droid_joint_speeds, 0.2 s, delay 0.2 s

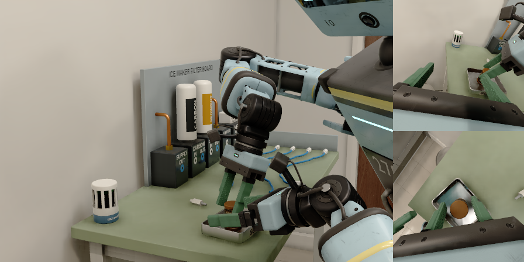R joints 139 45 -111 139 70 -71 80, 417 -147 58, 34 10 -93, 31 -95 1, 56. L joints 72 33 -67 139 4 -57 -132, 437 -25 92, 66 -70 -28, -73 -69 0, 108. Torso joints 333. Base. Camera 624 784 412, -14 -97 -20, -99 15 -1

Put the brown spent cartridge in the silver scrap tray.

[0.34, -0.02, 0.22, -0.27, 0.59, -0.10, -0.35, 0.00, 0.01, -0.01, 0.00, 0.00, 0.00, -0.01, 0.00, 0.02, -0.002, 0.000, 0.000, 0.00]
